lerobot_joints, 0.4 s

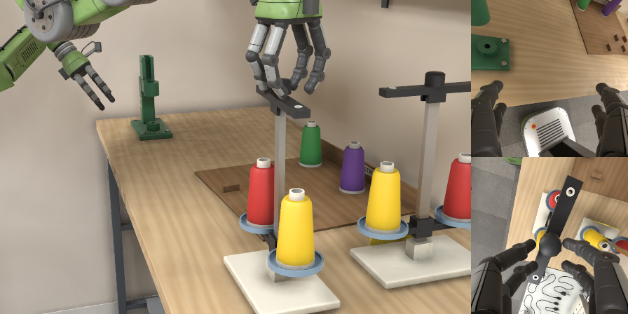R joints 60 46 54 16 67 -156 -1, 368 -692 338, 0 0 -100, 99 15 0, 37, tips 18 -26 147, 18 27 147, -18 25 146, -18 -26 147. L joints 39 -33 20 130 95 -137 106, 346 198 147, 45 -47 -76, -32 -88 35, 126, tips 18 74 147, 18 -74 147, -18 -74 147, -18 74 147. Torso joints 756. Base. Camera -117 -1440 516, 45 84 -31, 88 -47 -1
{"right_j1.pos": 59.8, "right_j2.pos": 46.1, "right_j3.pos": 54.1, "right_j4.pos": 15.7, "right_j5.pos": 67.3, "right_j6.pos": -156.4, "right_j7.pos": -1.1, "right_grip.pos": 29, "right_thumb_x.pos": 18.0, "right_thumb_y.pos": -26.4, "right_thumb_z.pos": 146.9, "right_index_x.pos": 18.4, "right_index_y.pos": 26.5, "right_index_z.pos": 147.0, "right_middle_x.pos": -18.4, "right_middle_y.pos": 25.5, "right_middle_z.pos": 146.3, "right_ring_x.pos": -18.4, "right_ring_y.pos": -25.8, "right_ring_z.pos": 146.7, "left_j1.pos": 38.9, "left_j2.pos": -33.2, "left_j3.pos": 20.3, "left_j4.pos": 130.1, "left_j5.pos": 94.8, "left_j6.pos": -136.7, "left_j7.pos": 106.3, "left_grip.pos": 100, "left_thumb_x.pos": 18.4, "left_thumb_y.pos": 74.0, "left_thumb_z.pos": 146.6, "left_index_x.pos": 18.4, "left_index_y.pos": -74.1, "left_index_z.pos": 146.5, "left_middle_x.pos": -18.4, "left_middle_y.pos": -74.1, "left_middle_z.pos": 146.5, "left_ring_x.pos": -18.4, "left_ring_y.pos": 74.1, "left_ring_z.pos": 146.5, "t1.pos": 755.8, "forward.pos": 0.0, "left.pos": 0.0, "turn_left.pos": 0.0}

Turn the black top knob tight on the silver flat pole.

{"right_j1.pos": 58.2, "right_j2.pos": 45.4, "right_j3.pos": 54.6, "right_j4.pos": 16.4, "right_j5.pos": 68.0, "right_j6.pos": -157.1, "right_j7.pos": -51.0, "right_grip.pos": 29, "right_thumb_x.pos": 18.0, "right_thumb_y.pos": -26.3, "right_thumb_z.pos": 147.0, "right_index_x.pos": 18.4, "right_index_y.pos": 26.4, "right_index_z.pos": 147.1, "right_middle_x.pos": -18.4, "right_middle_y.pos": 25.0, "right_middle_z.pos": 146.2, "right_ring_x.pos": -18.4, "right_ring_y.pos": -25.1, "right_ring_z.pos": 146.1, "left_j1.pos": 38.9, "left_j2.pos": -33.2, "left_j3.pos": 20.3, "left_j4.pos": 130.1, "left_j5.pos": 94.8, "left_j6.pos": -136.7, "left_j7.pos": 106.3, "left_grip.pos": 100, "left_thumb_x.pos": 18.4, "left_thumb_y.pos": 74.0, "left_thumb_z.pos": 146.6, "left_index_x.pos": 18.4, "left_index_y.pos": -74.1, "left_index_z.pos": 146.5, "left_middle_x.pos": -18.4, "left_middle_y.pos": -74.1, "left_middle_z.pos": 146.5, "left_ring_x.pos": -18.4, "left_ring_y.pos": 74.1, "left_ring_z.pos": 146.5, "t1.pos": 755.6, "forward.pos": -0.1, "left.pos": -0.1, "turn_left.pos": 0.0}
